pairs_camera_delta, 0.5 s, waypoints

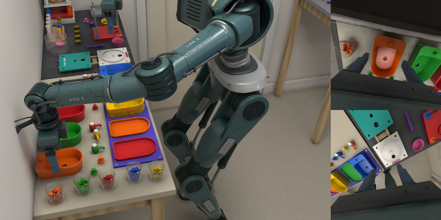R -207 -327 1413, 0 77 63, 7 -63 77, 60. L -311 131 1028, 0 78 63, -19 -62 76, 92. Base. Camera 801, 0 -78 -63

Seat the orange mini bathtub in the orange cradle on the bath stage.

R: position x=+0 y=+1 z=+0 | L: position x=+0 y=+17 z=+14 rotation rx=-0.1 ry=+0.0 rz=+0.1 | base forward=+0 left=+0 turn_left=+0.0
